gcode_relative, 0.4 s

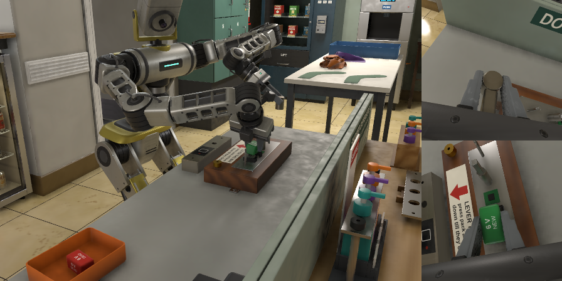R 530 -111 91, -22 55 -81, 97 17 -15, 28. L 475 139 166, 75 24 -61, 30 -95 0, 27. Base. Camera 1082 -1039 493, -57 75 -34, 79 61 0

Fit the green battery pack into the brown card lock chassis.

T1 G91 G1 X2.0 Y3.9 Z-5.2 A0.4 B-0.2 C0.0 S0.0
T2 G91 G1 X0.0 Y0.0 Z0.0 A0.0 B0.0 C0.0 S0.3
